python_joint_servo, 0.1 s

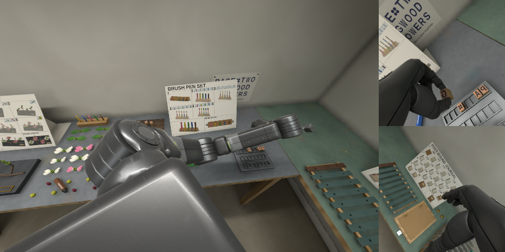R joints -7 119 22 99 108 -63 21, 444 -413 479, 0 0 -100, 100 0 0, 96, tips 15 -12 123, 21 106 124, 4 106 125, -13 107 122, -28 104 102. L joints 38 9 -27 86 -13 -108 69, 543 210 135, -2 1 -100, -57 -82 0, 6, tips 15 -31 124, 16 -59 125, 7 -45 63, -10 -42 56, -22 -42 51. Torso joints 380. Base. Head 57 48. Camera 36 63 670, 36 56 -75, 83 -55 0
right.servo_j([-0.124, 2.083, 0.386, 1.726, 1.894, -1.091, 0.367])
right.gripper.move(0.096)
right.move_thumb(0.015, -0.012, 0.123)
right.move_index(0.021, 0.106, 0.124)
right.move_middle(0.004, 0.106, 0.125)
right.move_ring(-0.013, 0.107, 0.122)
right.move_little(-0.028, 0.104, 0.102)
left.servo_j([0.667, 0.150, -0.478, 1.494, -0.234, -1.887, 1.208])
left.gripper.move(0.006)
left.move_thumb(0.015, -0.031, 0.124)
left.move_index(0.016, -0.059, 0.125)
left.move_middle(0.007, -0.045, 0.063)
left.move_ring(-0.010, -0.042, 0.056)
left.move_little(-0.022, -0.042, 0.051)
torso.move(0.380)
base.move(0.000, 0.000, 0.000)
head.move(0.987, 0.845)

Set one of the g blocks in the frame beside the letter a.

right.servo_j([-0.123, 2.084, 0.386, 1.727, 1.894, -1.092, 0.368])
left.servo_j([0.672, 0.071, -0.496, 1.268, -0.292, -1.771, 1.373])
left.gripper.move(0.000)
left.move_thumb(0.019, -0.063, 0.110)
left.move_index(0.022, -0.030, 0.110)
left.move_little(-0.021, -0.042, 0.051)
